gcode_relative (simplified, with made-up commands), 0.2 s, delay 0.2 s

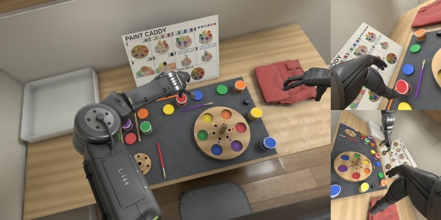R 410 -295 282, 0 0 -100, 67 74 0, 81, tips 13 -11 103, 20 89 104, 5 90 105, -9 34 56, -18 32 50. L 597 53 164, -1 0 -100, -83 56 0, 67, tips 13 1 105, 20 -79 105, 5 -79 105, -8 -34 55, -18 -33 50. Base. Camera 195 154 894, 40 0 -91, -22 -97 -9

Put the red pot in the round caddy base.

T1 G91 G1 X4.8 Y6.5 Z-17.7 A-0.4 B-0.1 C2.5 S80.6
T2 G91 G1 X1.1 Y1.6 Z-18.7 A-0.4 B-0.1 C-1.3 S67.2
